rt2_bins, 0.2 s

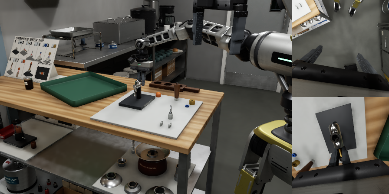R 211 -734 956, 6 5 -100, 59 -81 0, 11. L 404 8 1301, 0 0 -100, 0 100 0, 110. Base. Camera 811 452 1406, -43 -82 -37, -88 47 0

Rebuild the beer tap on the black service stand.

0 128 128 128 128 128 128 189 128 128 128 128 128 128 0 128 128 128
